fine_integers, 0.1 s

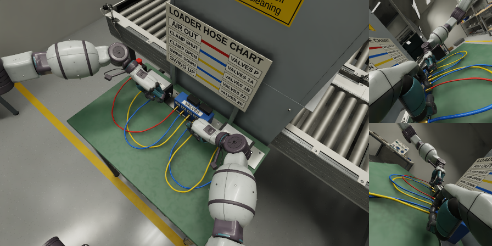R 858 -100 898, 12 41 -90, 8 90 42, 0, tips 23 50 133, 28 64 134, 9 56 78. L 857 120 939, 12 -38 -92, -11 91 -39, 9, tips 24 -37 134, 26 -79 135, 9 -54 93. Base. Camera 461 -324 1746, 42 29 -86, 65 -76 6
85807,-9987,89828,1589,29705,6492,0,2346,4988,13272,2812,6406,13436,898,5622,7809,85680,11958,93857,-2033,29733,-6037,895,2445,-3741,13351,2604,-7931,13504,873,-5422,9257,0,0,0

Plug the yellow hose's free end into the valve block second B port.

86115,-9994,89326,1623,29674,6430,0,2646,6688,12272,3112,4806,12436,900,5624,7799,85573,11923,93888,-2027,29728,-6044,918,2487,-3760,13348,2608,-7921,13500,873,-5426,9271,10,1,2
